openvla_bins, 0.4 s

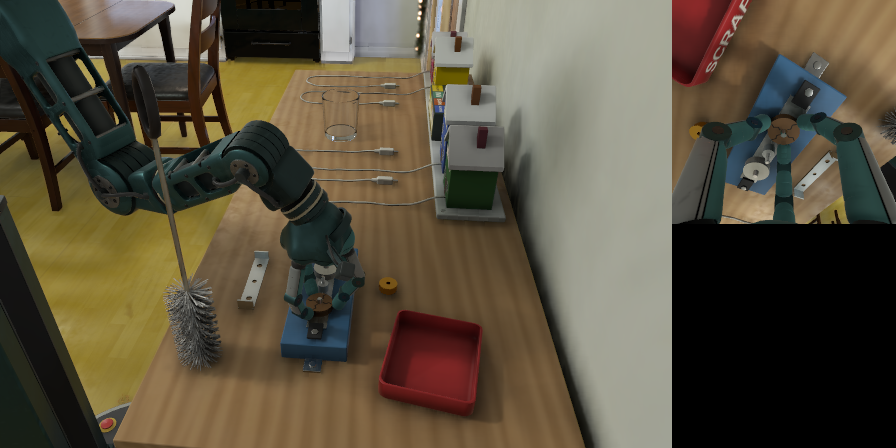R -25 109 787, 1 82 57, -99 -6 9, 37, tips 0 -27 153, 23 13 153, -23 13 153. Base. Camera 584, -1 -82 -57

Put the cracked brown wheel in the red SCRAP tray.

128 123 124 128 128 128 33 128 133 125 122 124 124 134 124 124 128 128 128
